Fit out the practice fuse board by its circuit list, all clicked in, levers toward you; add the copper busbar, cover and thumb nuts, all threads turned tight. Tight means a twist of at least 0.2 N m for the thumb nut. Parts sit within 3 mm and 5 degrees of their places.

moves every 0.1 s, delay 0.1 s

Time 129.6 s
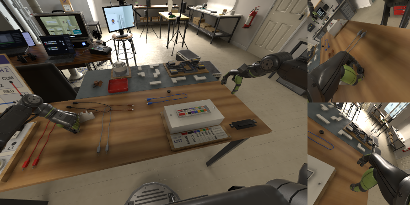C547 R607594369500600500487500599070t515504625i524589626m507589626r490540566l479539560e627543271 L394634323500600500400500508010t515471624i516437625m506456564r490459557l479460552e380579255

Rt500488499i493513499m499462473
Rt500486498i493513498m500463460
Ri497508498m499478463 Lr500498499
Rm501492477
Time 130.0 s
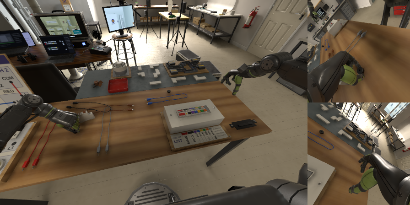C547 R607595369500600500487500599068t515493624i520602625m505552599r490540566l479539560e627543271 L394634323500600500400500508010t515471624i516437625m506455562r490458556l478459551e380579255

Rt500498500i498501500m501498490
Rm501500496
hold
L500496499
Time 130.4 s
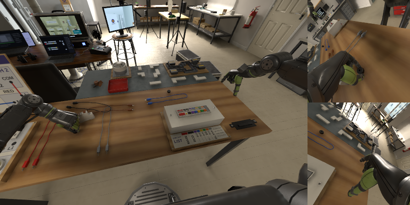C547 R607595369500600500487500599072t515488623i516606624m506543575r490540566l479539560e627543271 L394634323500600500400500508010t515471624i516437625m506455562r490457556l478459551e380579255

L500484499
L499469499
L500453499500500499500
L502444499500498499500
